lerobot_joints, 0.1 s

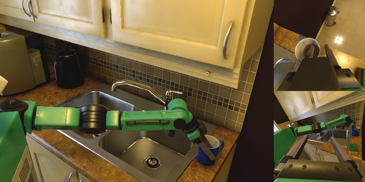R joints 0 42 23 124 -52 79 -27, 321 -121 468, 12 99 -7, 92 -14 -38, 80. L joints 78 3 -41 24 44 -58 -5, 752 168 243, 59 -17 -79, -28 -96 0, 38. Torso joints 772. Camera 385 -468 886, 11 87 -48, 99 -13 0
{"right_j1.pos": -0.3, "right_j2.pos": 41.8, "right_j3.pos": 23.0, "right_j4.pos": 124.5, "right_j5.pos": -51.6, "right_j6.pos": 79.3, "right_j7.pos": -26.8, "right_grip.pos": 100, "left_j1.pos": 77.6, "left_j2.pos": 3.5, "left_j3.pos": -41.2, "left_j4.pos": 24.1, "left_j5.pos": 44.0, "left_j6.pos": -57.8, "left_j7.pos": -4.9, "left_grip.pos": 47, "t1.pos": 772.1}

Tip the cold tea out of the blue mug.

{"right_j1.pos": -0.2, "right_j2.pos": 41.8, "right_j3.pos": 22.9, "right_j4.pos": 124.5, "right_j5.pos": -51.6, "right_j6.pos": 79.3, "right_j7.pos": -26.8, "right_grip.pos": 100, "left_j1.pos": 77.6, "left_j2.pos": 3.5, "left_j3.pos": -41.2, "left_j4.pos": 24.0, "left_j5.pos": 44.0, "left_j6.pos": -57.7, "left_j7.pos": -5.0, "left_grip.pos": 0, "t1.pos": 772.1}
